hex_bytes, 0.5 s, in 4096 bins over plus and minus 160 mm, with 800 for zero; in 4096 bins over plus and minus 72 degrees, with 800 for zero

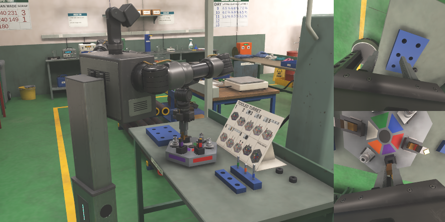R 76 585 1645, 0 100 0, 77 0 -64, 15. L -172 520 2038, 0 100 0, 91 0 41, 58. Base. Camera 751, -1 27 96, 100 2 0

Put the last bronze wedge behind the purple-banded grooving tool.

7FE800889800800800FFF8008008008008008007A2800800800
